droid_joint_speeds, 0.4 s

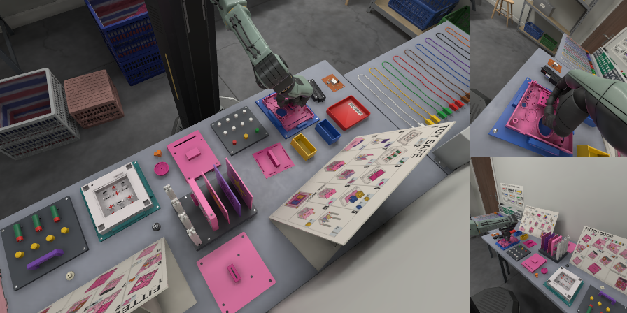R joints 30 -9 99 36 -94 -93, 384 -42 31, -3 -1 -100, 44 90 -2, 0, tips 22 47 129, 25 64 131, 8 54 76, -13 51 68. Torso joints 792. Base. Camera 573 -624 770, -26 37 -89, 80 60 1

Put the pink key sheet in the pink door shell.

[-0.01, 0.00, -0.01, 0.00, 0.01, 0.00, 1.00, 0.000, 0.000, 0.000, 0.000, 0.000, 0.000, 0.000, 0.000, 0.000, 0.000, 0.000, 0.000, 0.000, 0.000, 0.000, 0.000]
